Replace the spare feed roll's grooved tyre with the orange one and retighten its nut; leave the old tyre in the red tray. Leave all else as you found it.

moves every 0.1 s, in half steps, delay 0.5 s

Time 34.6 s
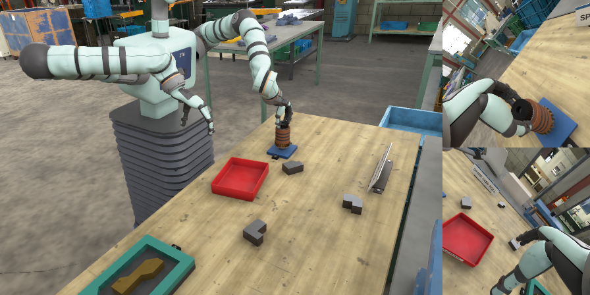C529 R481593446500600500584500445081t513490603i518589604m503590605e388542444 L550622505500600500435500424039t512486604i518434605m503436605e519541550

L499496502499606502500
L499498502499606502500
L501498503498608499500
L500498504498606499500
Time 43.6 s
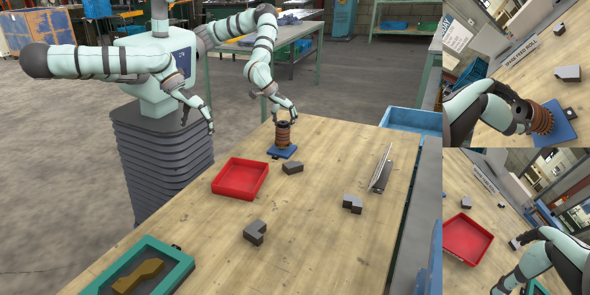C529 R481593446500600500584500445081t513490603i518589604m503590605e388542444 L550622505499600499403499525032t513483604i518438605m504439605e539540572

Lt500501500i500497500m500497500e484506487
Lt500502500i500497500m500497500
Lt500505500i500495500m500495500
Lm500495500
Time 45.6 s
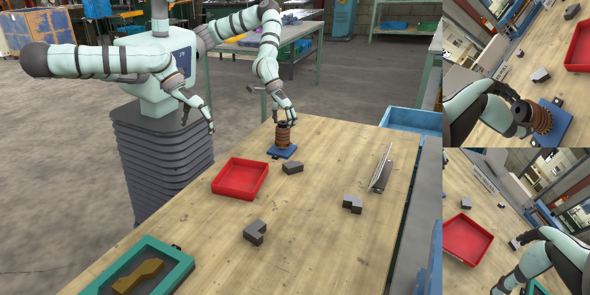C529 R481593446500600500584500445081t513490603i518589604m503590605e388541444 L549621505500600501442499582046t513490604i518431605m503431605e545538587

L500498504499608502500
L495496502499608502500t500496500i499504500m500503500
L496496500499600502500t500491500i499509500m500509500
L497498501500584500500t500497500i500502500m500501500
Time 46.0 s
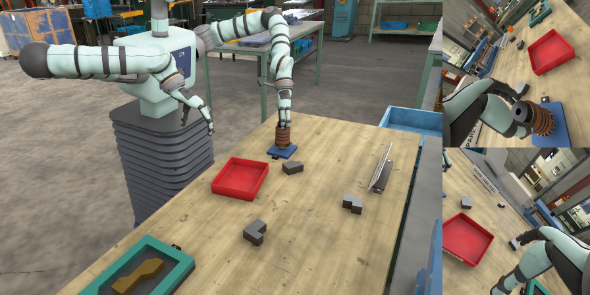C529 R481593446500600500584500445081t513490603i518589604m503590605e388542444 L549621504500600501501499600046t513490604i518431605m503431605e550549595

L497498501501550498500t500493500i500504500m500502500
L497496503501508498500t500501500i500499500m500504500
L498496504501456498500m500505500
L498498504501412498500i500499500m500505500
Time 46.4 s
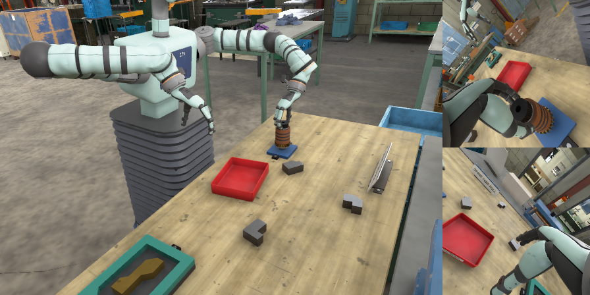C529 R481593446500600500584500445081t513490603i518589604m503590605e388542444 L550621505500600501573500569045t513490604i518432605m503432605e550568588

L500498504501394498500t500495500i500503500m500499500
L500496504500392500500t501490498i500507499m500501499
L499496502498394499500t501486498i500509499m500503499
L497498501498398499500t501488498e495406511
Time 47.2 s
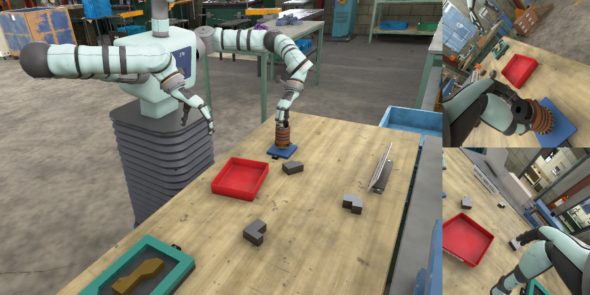C529 R481593446500600500584500445081t513490603i518589604m503590605e388542444 L550621505500600502544498590034t513484605i518437605m503437605e552565595

L499496502499394497500
L499496502499392497500e461474414
L499496502501392498500
L499496502503392499500
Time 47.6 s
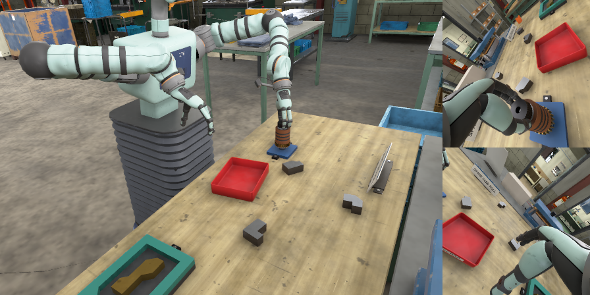C529 R481593446500600500584500445081t513490603i518589604m503590605e388542444 L550622505499600501474499596033t512483604i518438605m503438605e550547594

L498496504503392499500
L498496504501392498500
L498496504501394498500t500493499i500504500m500502500
L498498506502400501500t500499500i500501500m500500501e434520426
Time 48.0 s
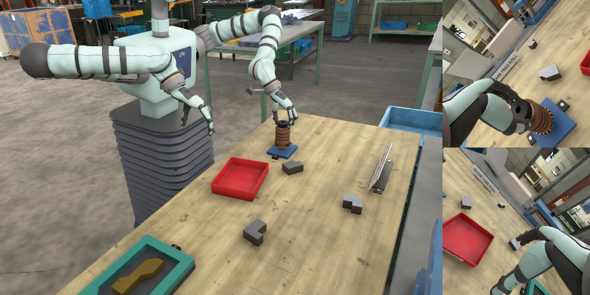C529 R481593446500600500584500445081t513490603i518589604m503590605e388542444 L550621505499600500419499558033t513483605i518438605m503438605e544542581

L498498504502422501500t500501500i500499500m500499500e430514435
L497496501500462500500t500501500i500498500m500498500
Lt500501500i500497500m500497500
Lt500502500i500497500m500497500
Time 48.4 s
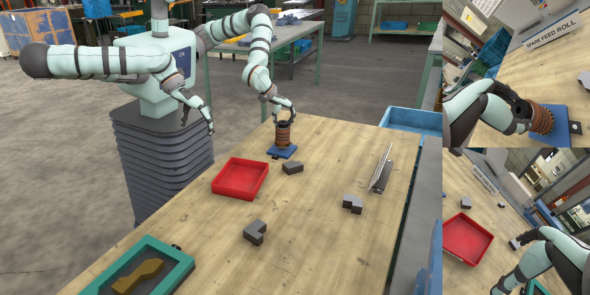C529 R481593446500600500584500445081t513490603i518589604m503590605e388542444 L550621504500600500402499479033t513484605i518438605m503439605e532539562

Lt500505500i500495500m500495500
hold
hold
L500498504500546500500e519482521
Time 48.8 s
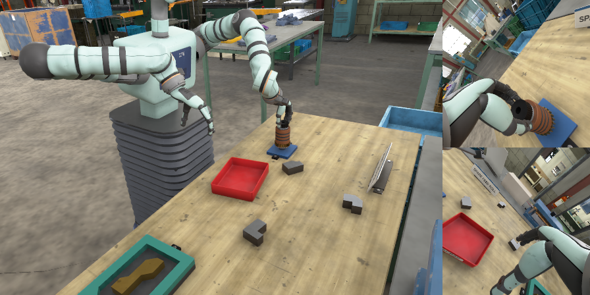C529 R481593446500600500584500445081t513490603i518589604m503590605e388542444 L550621504500600500436500423036t513485605i518436605m503437606e520541550

L500498504498592499500
L498496504498606499500e551466563
L498496504500606500500
L499496502500606500500
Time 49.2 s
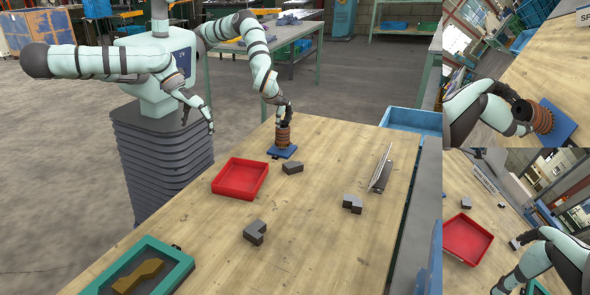C529 R481593446500600500584500445081t513490603i518589604m503590605e388542444 L550621504500600500436500423045t513489605i518432605m503432606e520542550

L499496502499608502500
L499496502499606502500
L501496503497606501500e553526584
L503498503497604501500
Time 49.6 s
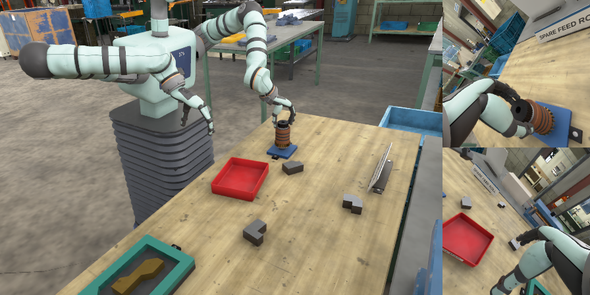C529 R481593446500600500584500445081t513490603i518589604m503590605e388542444 L550621505500600500405500469047t513490605i518431605m503431606e527535559

L502498505499602502500
L502498505500590500500
L502498501498576499500
L503498499497572501500e530580537
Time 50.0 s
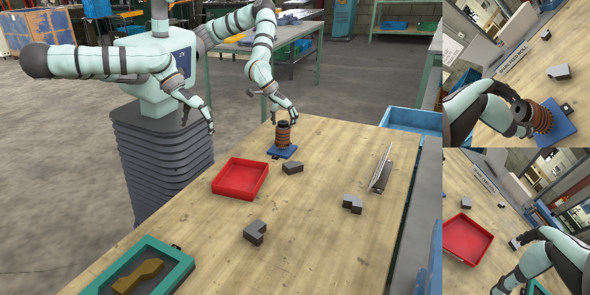C529 R481593446500600500584500445081t513490603i518589604m503590605e388542444 L549621504500600501413499549047t513490605i518431605m503431606e540536578

L504498500499584502500
L504498506502598501500
L500498504499606502500
L497498501497606501500t500497500i500502500m500503500
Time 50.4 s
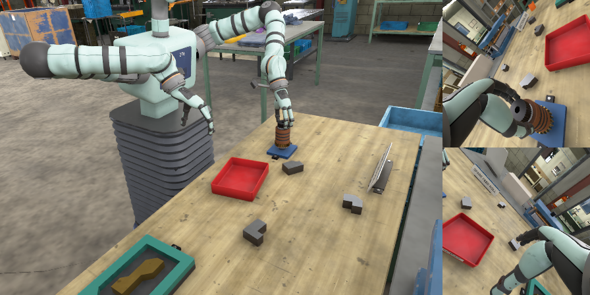C529 R481593446500600500584500445081t513490603i518589604m503590605e388542444 L549621505500600501471499596047t513490605i518431605m503431606e547540591

L496498500497582501500t500494500i500508500m500506500e479558437
L497498501500552500500i500510500e480544450
L498498504501530498500t500495500i500505500m500506500
L498498506501508498500t500495500m500505500e495514487
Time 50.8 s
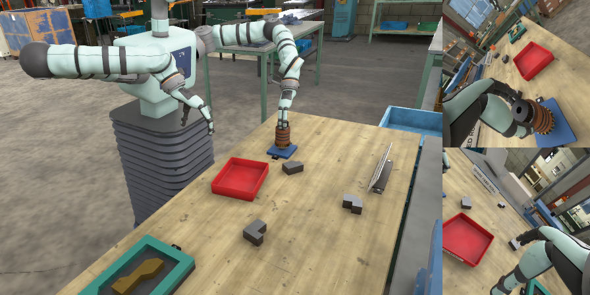C529 R481593446500600500584500445081t513490603i518589604m503590605e388542444 L550621505501600502535498594047t513490605i518431605m503431606e552559595

L500498504501462498500t500497499i500502499m500501499
L500498504500418500500t501492499i500506499m500501499
L500496504500398500500t501488497i499509498m500503498
L498496504500392500500t502489498
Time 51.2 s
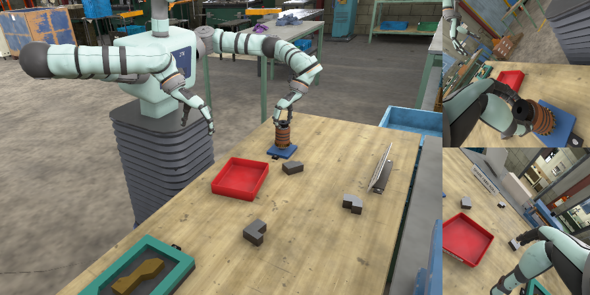C529 R481593446500600500584500445081t513490603i518589604m503590605e388542444 L550621504500600500583500556037t513486605i518437605m503436606e548572584

L498496504498394499500t502489498i499511498m500505499
L497496503498400499500
L497496503500402500500
L497496503497398501500
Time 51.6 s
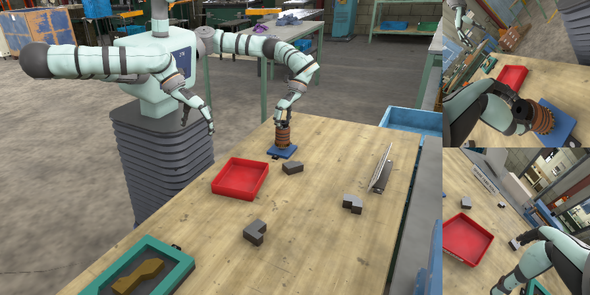C529 R481593446500600500584500445081t513490603i518589604m503590605e388542444 L550621504500600501566499575034t512484604i518438605m503439605e550573591

L497496503498396499500
L497496503498394499500e480472430
L497496501499392497500
L497496501501392498500
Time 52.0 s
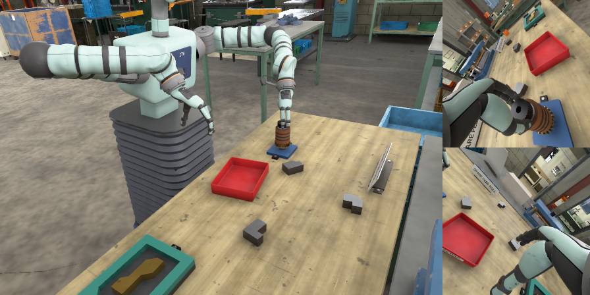C529 R481593446500600500584500445081t513490603i518589604m503590605e388542444 L550621505500600501492499600032t512483604i518438605m503440605e552561599

L497496503503392499500e447460401
L499496502503392499500
L499496502501392498500
L496498505503392499500i500509498m500503499e417478404
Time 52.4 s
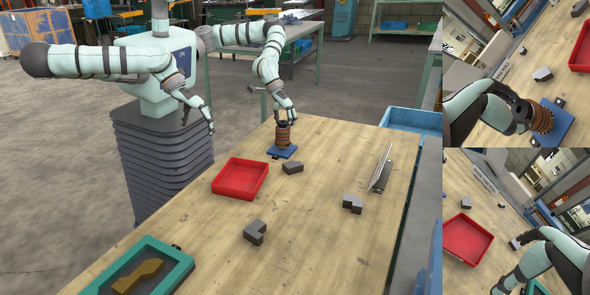C529 R481593446500600500584500445081t513490603i518589604m503590605e388542444 L550621505499600501430499572032t513483604i518438605m503440605e550554590

L498498504503408499500t501495499i500504499m500501499e401466407
L499496502499434497500t499500500i499500500m500499500e414478431
L500494500497462497500t500501500i500499500e449496461
L500494500499484497500t500502500i500499500m500498500
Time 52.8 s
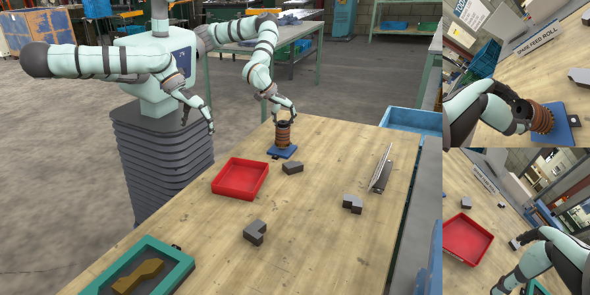C529 R481593446500600500584500445081t513490603i518589604m503590605e388542444 L550621505499600500401499487032t513484604i518439605m503440605e539547569

Lt500502500i500498500m500498500
Lt500504500i500497500m500497500
Lt500505500i500495500m500494500
L498496504
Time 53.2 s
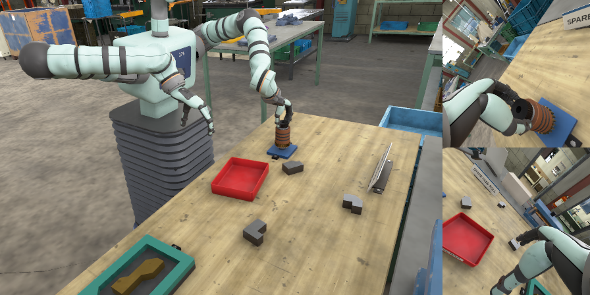C529 R481593446500600500584500445081t513490603i518589604m503590605e388541444 L550621505499600500431499428033t513484604i518438605m503439605e522541552

Lt500502500
L500498504500512500500
L500498504500550500500e528484527
L500496504500588500500
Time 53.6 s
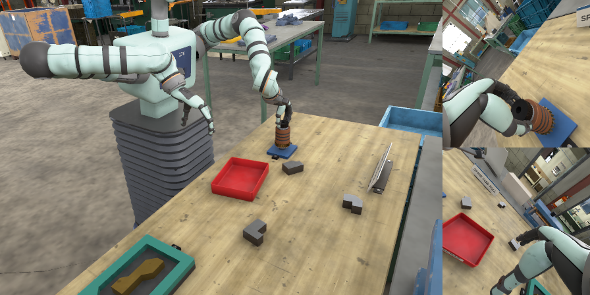C529 R481593446500600500584500445081t513490603i518589604m503590605e388541444 L550621504500600500436500423038t513487604i518435605m503437605e519541550

L500496504500604500500
L498496504499606502500
L499496502499608502500
L500496500498608499500
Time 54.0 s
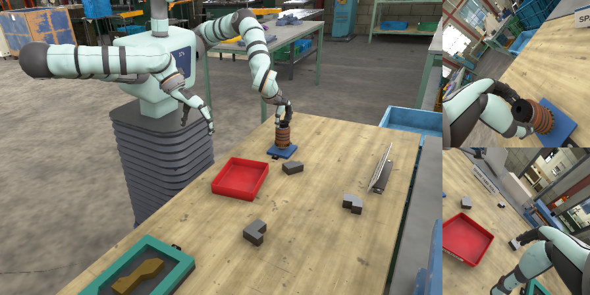C529 R481593446500600500584500445081t513490603i518589604m503590605e388541444 L550621504500600500433500426046t513490604i518431605m503431605e519540551

L501498503497606501500
L501498503499604502500
L501498503500604500500e541524572
L502498505499600502500
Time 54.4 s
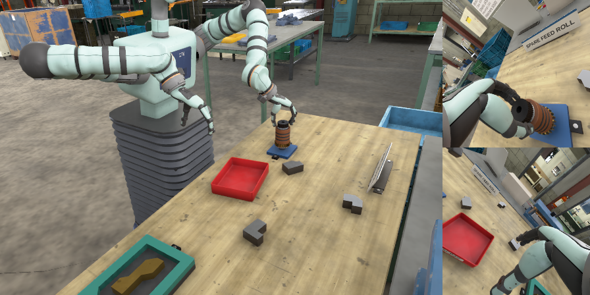C529 R481593446500600500584500445081t513490603i518589604m503590605e388542444 L550621505500600501402500481046t513490604i518431605m503431605e530534564

L502498505499588502500
L504498502497576501500e520540528
L503498499497572501500e533590536
L504498502500586500500
